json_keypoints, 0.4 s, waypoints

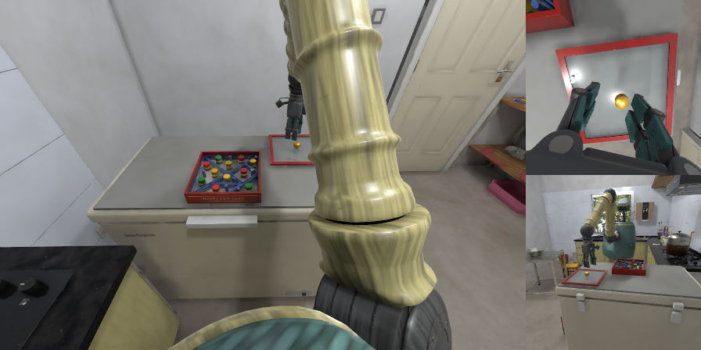R 609 -697 964, 0 0 -100, 41 -91 0, 55. Base. Head -43 40. Camera 113 -59 1386, 56 -52 -64, -68 -74 0
{"arm": {"points": [608.9, -698.0, 1083.9, 593.7, -663.5, 964.1, 624.4, -731.4, 963.8]}, "base": [0.0, 0.0, 0.000], "head": [-0.743, 0.696]}

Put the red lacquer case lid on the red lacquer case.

{"arm": {"points": [604.3, -726.3, 1062.0, 589.7, -692.7, 941.8, 620.1, -760.8, 942.2]}}
